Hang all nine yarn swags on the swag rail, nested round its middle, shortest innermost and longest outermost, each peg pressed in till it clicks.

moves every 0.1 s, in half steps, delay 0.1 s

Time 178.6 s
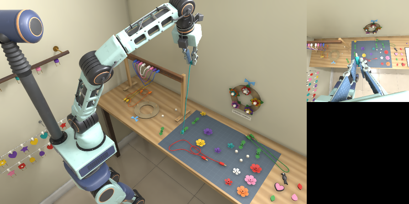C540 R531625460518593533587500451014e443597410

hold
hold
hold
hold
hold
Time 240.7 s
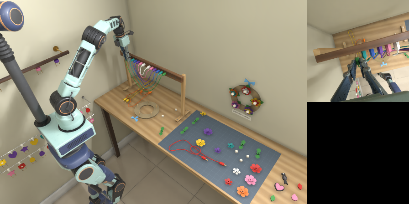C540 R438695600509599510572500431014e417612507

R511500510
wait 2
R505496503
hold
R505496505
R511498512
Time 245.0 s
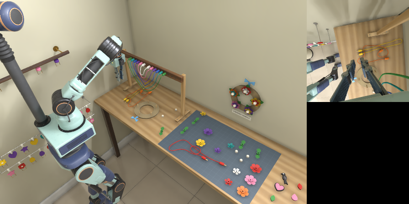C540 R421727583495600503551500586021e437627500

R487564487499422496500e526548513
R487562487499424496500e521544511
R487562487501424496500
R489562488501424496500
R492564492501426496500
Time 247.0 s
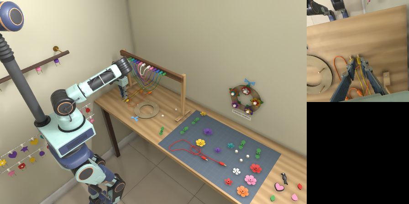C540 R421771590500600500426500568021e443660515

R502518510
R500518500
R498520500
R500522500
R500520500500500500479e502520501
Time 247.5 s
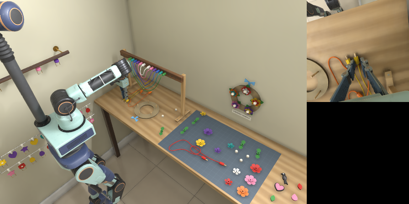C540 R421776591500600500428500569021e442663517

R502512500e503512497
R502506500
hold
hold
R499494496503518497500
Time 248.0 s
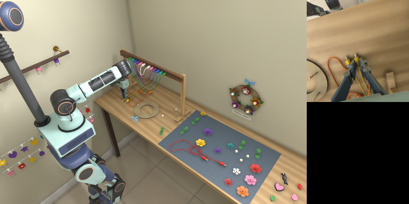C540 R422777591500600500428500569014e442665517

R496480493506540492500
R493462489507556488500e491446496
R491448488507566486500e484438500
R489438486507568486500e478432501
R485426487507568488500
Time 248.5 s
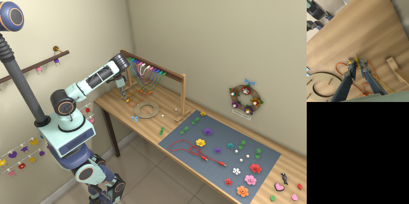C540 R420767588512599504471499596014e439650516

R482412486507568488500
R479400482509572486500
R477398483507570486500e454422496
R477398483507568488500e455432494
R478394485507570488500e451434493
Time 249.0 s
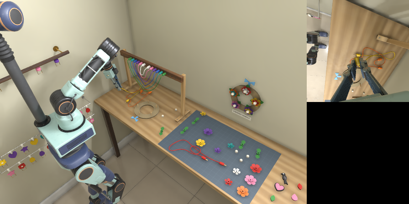C540 R415740584526596501533490594014e428628514

R480392484507570486500e447438494
R485390489507570486500e447446494
R492394494507568488500e453454492
R502392500512566497500e466458479
R509394504516560509500e484462465
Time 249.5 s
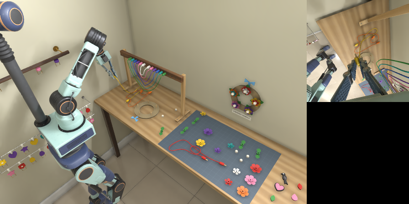C540 R412711581533594490581477555014e416613510

R517396510523554517500e499466451
R522400515526550523500e506470445
R524402517527548527500e508474445
R525402519529548526500e506478447
R525402519528548524500
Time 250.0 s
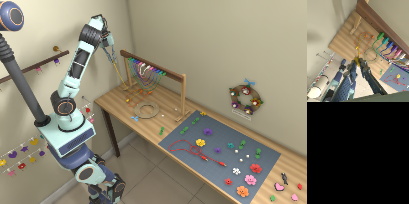C540 R417684585510599503599490506014e416605496

R527400518528548524500
R527400518529546526500
R527398520529546526500
R525400521528546524500e498488464
R525402519528546524500
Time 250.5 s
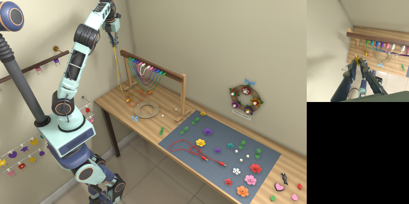C540 R424656591493596528591518463014e415600485

R522420515523540521500
R517440512518530516500
R508468508510516508500
hold
hold
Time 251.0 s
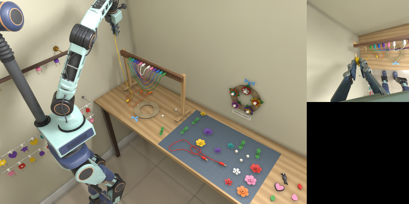C540 R428643593490590543578534447014e413598480

hold
hold
hold
hold
hold
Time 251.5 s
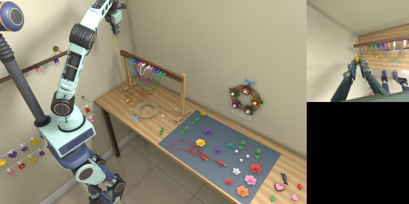C540 R428643593490590543578534447014e413598480

hold
hold
hold
hold
hold
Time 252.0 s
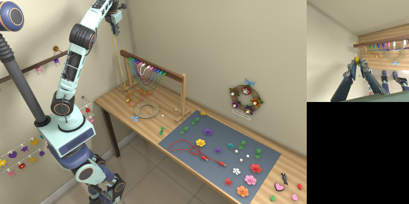C540 R428643593490590543578534447014e413598480

hold
hold
hold
hold
hold
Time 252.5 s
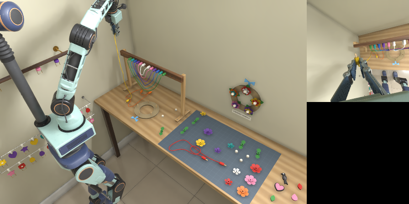C540 R428643593490590543578534447014e413598480

hold
hold
hold
hold
hold
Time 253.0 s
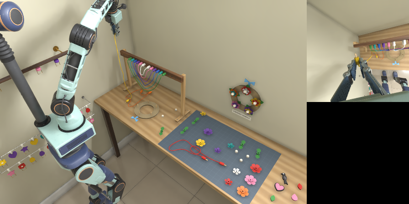C540 R428643593490590543578534447014e413598480

hold
hold
hold
hold
hold
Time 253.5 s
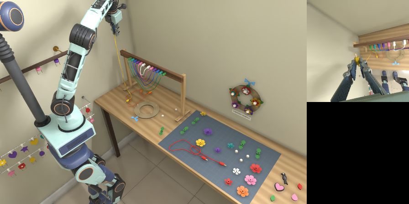C540 R428643593490590543578534447014e413598480

hold
hold
hold
hold
hold
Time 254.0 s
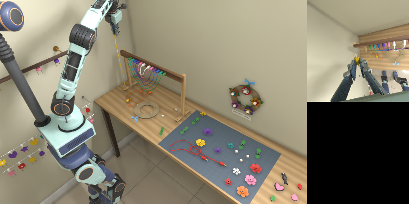C540 R428643593490590543578534447014e413598480

hold
R502496501
R509480502503502497500
R519462504507504494500
R526442504510504491500
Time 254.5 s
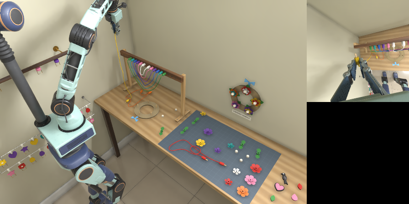C540 R430639594492589545578534447014e413598480

R530430505512504491500
R530424503512506491500
R523426501510506489500e493496506
R516426500510504489500
R510428500508504492500
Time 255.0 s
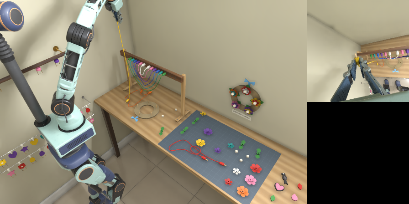C540 R437619594502584554578532447014e410597481

R507428496509504494500
R505430495509504494500
R505430495507504494500
R503432495507502494500
R503444497507502494500
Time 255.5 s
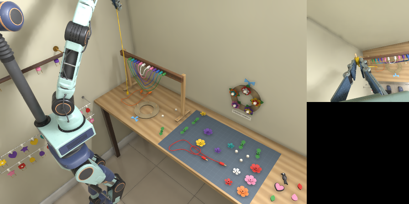C540 R438600593508580560578532447014e407596486

R503458497505502495500
R501478498
R500494502
hold
R500500500
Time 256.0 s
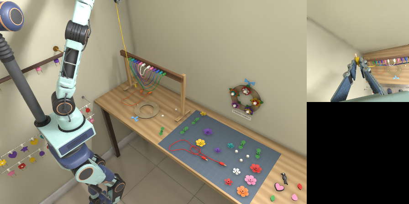C540 R439594593511578561579531447014e406597488

hold
hold
hold
hold
hold
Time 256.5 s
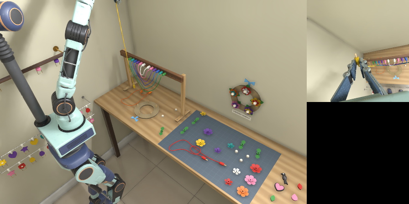C540 R439594593511578561579531447014e406597488

hold
hold
hold
hold
hold
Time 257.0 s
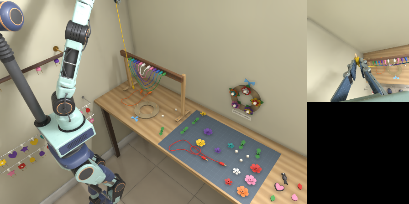C540 R439594593511578561579531447014e406597488

hold
hold
hold
hold
hold
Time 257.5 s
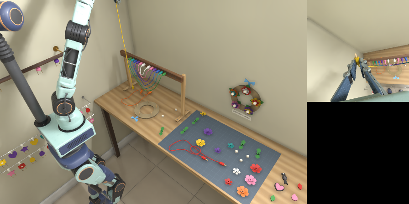C540 R439594593511578561579531447014e406597488

hold
hold
hold
hold
hold
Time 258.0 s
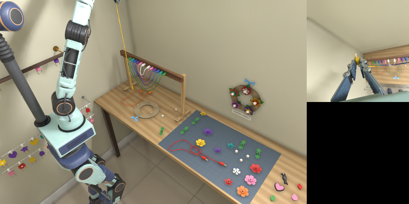C540 R439594593511578561579531447014e406597488

hold
hold
hold
hold
hold
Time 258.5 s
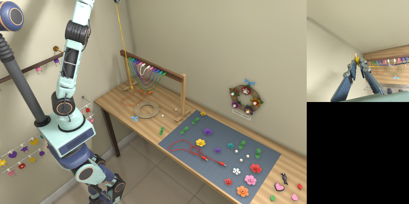C540 R439594593511578561579531447014e406597488

hold
hold
hold
hold
R498500499
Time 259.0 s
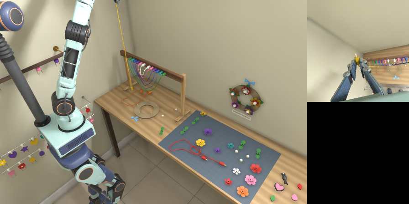C540 R439594593511578561579531447014e406597488

R487506489496496501500
R472512478491492504500
R453524466483484506500
R437536459473474508500
R431546459470470511500
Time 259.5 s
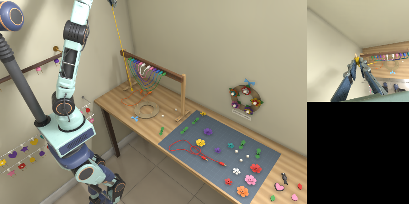C540 R429599586501585552583528453014e405596487

R430552465470470511500e512510518
R432558475472472511500
R438564488475478508500
R444570507479488505500
R451570520484498504500
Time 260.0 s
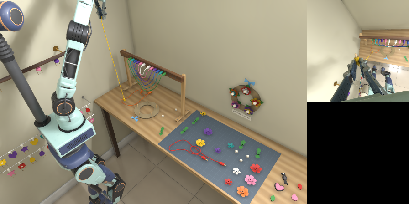C540 R412615581485595529590525464014e406597489

R459576526490504500500
R466582522491508498500
R465592518493510497500e497494486
R465598518493510497500e499496488
R473602517493510497500e501498494
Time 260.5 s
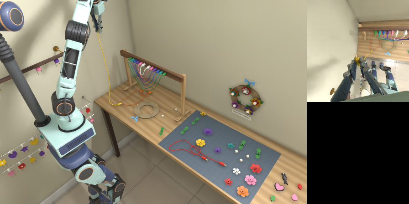C540 R402638587488597521588520457014e405596488

R479602515493510497500e502502501
R491608514493510497500e509508510
R508606515491512498500e515514521
R532606515489514496500e524524531
R551608515488516494500e530532540
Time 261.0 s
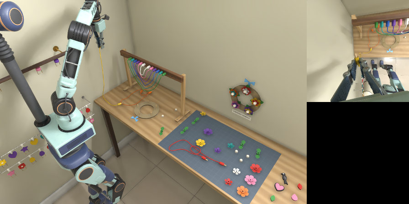C540 R402667591493599514583513446014e409600493

R568602517486518495500
R578594517486518495500
R580584518488516494500
R575570522490514494500
R566546528493510496500
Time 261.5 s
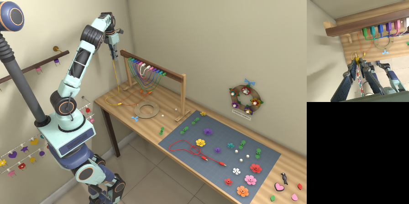C540 R421692596499600502574502433014e417612507

R555528532495506497500
R542512531
R529502526
R514498515
hold
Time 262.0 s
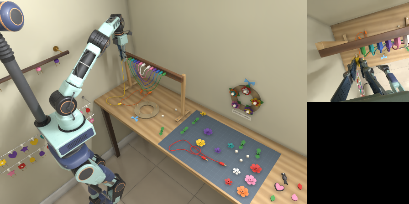C540 R431696603500600500572500431014e419621516

hold
hold
hold
hold
hold
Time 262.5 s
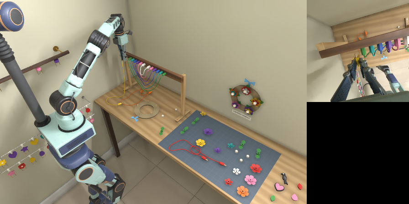C540 R431696603500600500572500431014e419621516

hold
hold
hold
hold
R503498503
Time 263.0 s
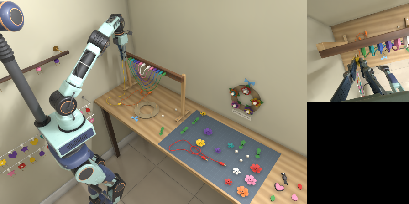C540 R431695603500600500572500431014e419621516

R505498505
R506500509
R509500510
R511500512
R511500510
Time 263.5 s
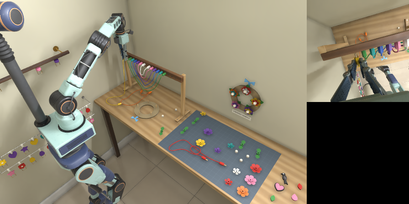C540 R433695605500600500572500431014e419623518

R511500510
R509500510
hold
hold
R503498503
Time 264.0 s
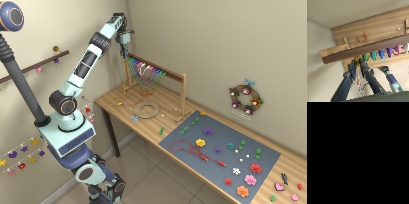C540 R434695607500600499572500431014e419625520

hold
hold
hold
R511498510
R517498519
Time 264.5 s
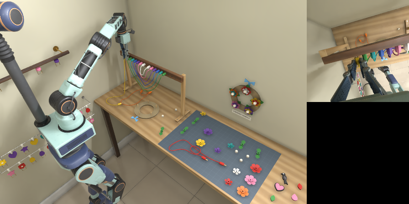C540 R435695607500600499572500431014e419625521

R521498522
R524498523
R521500522
hold
hold
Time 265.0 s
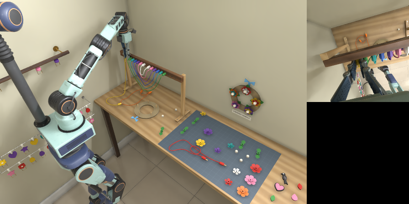C540 R436695609499600498573499431014e418630525

hold
hold
R506498507e510488483
R498500499505500497510e512478473
R497498497504500499504
R495496497
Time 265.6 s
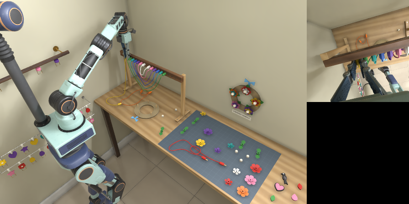C540 R436695609500600500572500431020e419628522

R495482495
R489470488500500500503
R469464466
R448474446501502498500
R445518439505508495500
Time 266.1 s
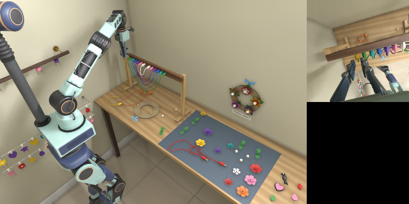C540 R431689603500600500572500431021e418618514

R452568443504512493500
R467604454504514493500e499472461
R475616463506514492500e501488479
R478618466506514492500e497494495
R478618466508514490500e492498508
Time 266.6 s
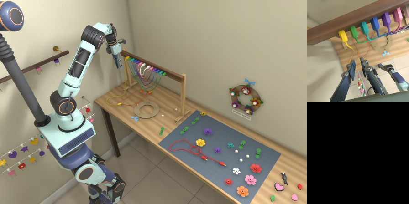C540 R421712590508600505564499423021e416610504

R478620466508516490500
R480618468508516490500
R480618468506514490500
R480616468506512492500e475524553
R483598473507510494500e476526549
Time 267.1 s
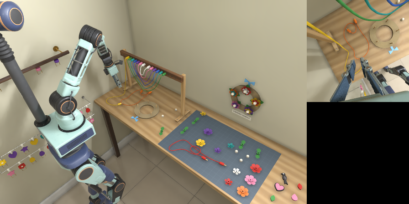C540 R416744581519598510552499415021e411613514

R487580478505508495500e476526547
R490570482503506495500
R492564485501504498500
R495552489
R498538490
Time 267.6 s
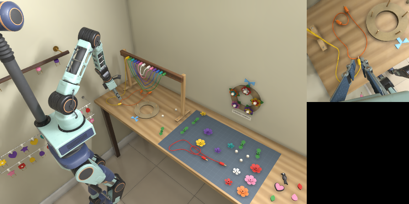C540 R413765575523597512548500412021e405621526

R499520494
hold
hold
hold
hold
R490508500500510500500
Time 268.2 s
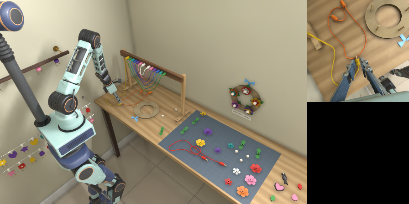C540 R412769574523597512548500412021e405622527

R482518500500518500500
R484520500500514500500
R494518499
R500518500
R500520500e504516509
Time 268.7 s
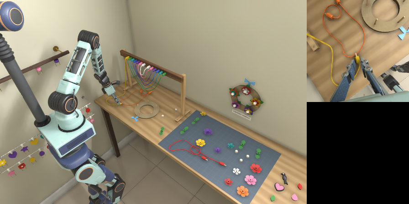C540 R409773574524597510539500408021e402626532

R500520500
R500520500
hold
R500506500500500500479
hold
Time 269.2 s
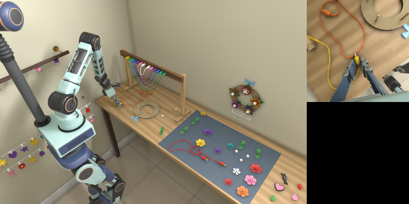C540 R410776574524597510540500408021e402628533

hold
R499506502
hold
hold
hold
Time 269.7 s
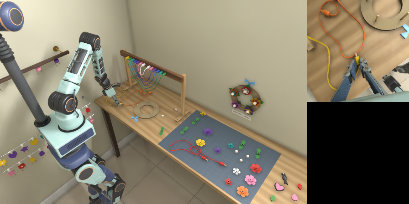C540 R410776574524597510539500408014e402628533

hold
R499488502
R499470502
R504448501
R510434500500498500500
R523412503500496500500
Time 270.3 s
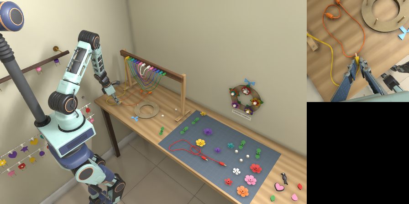C540 R410768574524597511540500408014e403621527

R540394505500494500500
R549384507498492500500e533444414
R553384506498490500500e529452415
R552386504500490500500e518456420
R550384503500490500500
